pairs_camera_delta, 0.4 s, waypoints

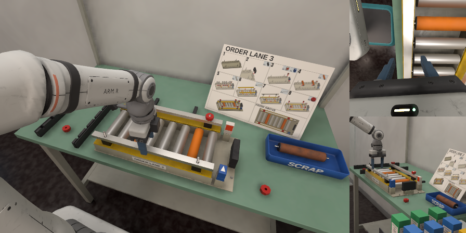R -90 86 617, 0 71 71, 21 -69 69, 60. Base. Camera 616, 1 -71 -71

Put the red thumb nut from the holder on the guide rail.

position x=-59 y=-43 z=-7 rotation rx=+0.0 ry=-11.2 rz=-10.8
